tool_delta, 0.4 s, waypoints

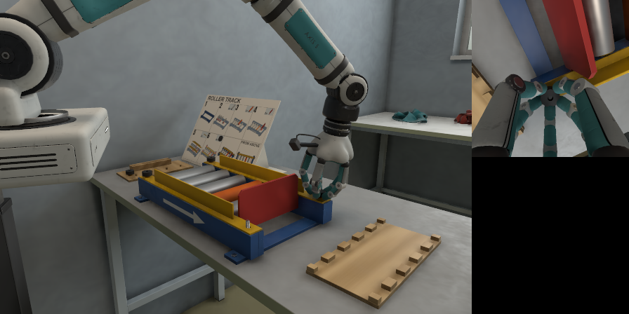R 202 296 786, -16 98 10, 58 1 81, 21, tips 0 -22 144, 20 -7 147, 10 14 145, -10 13 144, -17 -8 146. Base. Camera 378, 0 26 97, 100 2 0

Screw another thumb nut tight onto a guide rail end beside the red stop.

R500498500502501549485t500513493i471509479m488478485r511485490l524514482 B500500500
